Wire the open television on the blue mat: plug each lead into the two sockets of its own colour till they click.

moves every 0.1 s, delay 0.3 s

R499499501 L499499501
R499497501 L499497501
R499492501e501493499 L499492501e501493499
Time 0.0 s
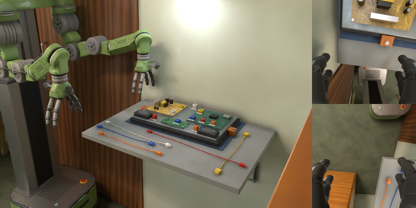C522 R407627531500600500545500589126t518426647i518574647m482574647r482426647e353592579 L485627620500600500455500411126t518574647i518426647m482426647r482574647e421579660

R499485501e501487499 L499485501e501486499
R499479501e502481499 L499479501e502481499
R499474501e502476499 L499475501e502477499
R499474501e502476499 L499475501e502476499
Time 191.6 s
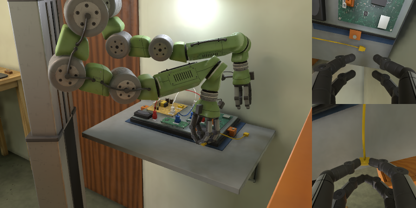C522 R541629487491599490565499424011t518488645i518516646m482505645r482497646e476573469 L594619540519598493535500594033t518525646i518476646m482476646r482525647e506562555

R489497538510515482500e471514488 L504517492500477492500e496506495
R492499534509513481500 L502518492501478492500
R496501526508510481500 L500517493501482493500
R499501517507507483500 L499515495501486494500
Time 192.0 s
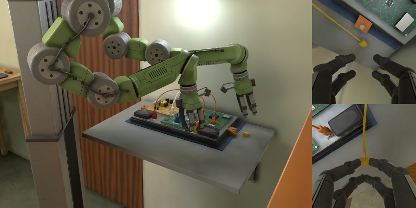C522 R535627504516599506543499410011t518488645i518516646m482505645r482497646e459576465 L598626537531595500500500600033t518525646i518476646m482476646r482525647e503566552

R500502510505504487500 L498512496501489496500
R500502505503501490500 L496510497500493498500
R500500502502500494500t500537473i500446453m500451452r500550448 L497505499500497499500
Rt500533479i500450462m500456461r500546458 L498501500500499499500
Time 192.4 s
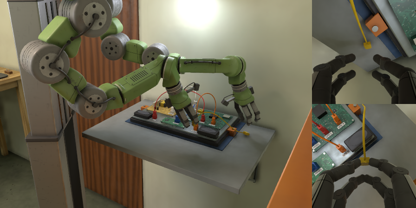C522 R534627514542590512530499405011t518488645i518516646m482505645r482497646e449581459 L599633535538592510475500597033t518525646i518476646m482475646r482525647e501569548

Rt500528484i500456471m500461470r500541467 L499499500
Rt500523489i500463479m500467478r500535476
R498500500t500519491i500468483m500472482r500530480 L500501501
L502508504500497502500
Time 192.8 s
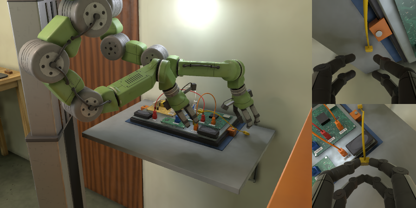C522 R535627515548587514529500404012t518488645i518516646m482505645r482497646e446582457 L598635534539591512471500596033t518525646i518476646m482475646r482525647e500570547

L503515507499494503500
L505518509499492503500
L505520509499492504500
L504517507499494503500
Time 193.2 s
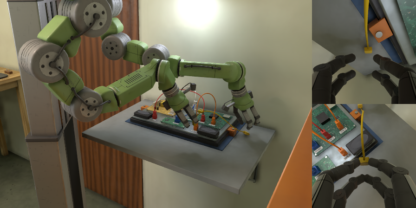C522 R534627515548587514529499404013t518487646i518515646m482506645r482496646e446582457 L599638535537592513468500595033t518525646i518476646m482475646r482525647e501570547

L501512504499497501500
L499507502
L499504501
Re501499501 Le501506500
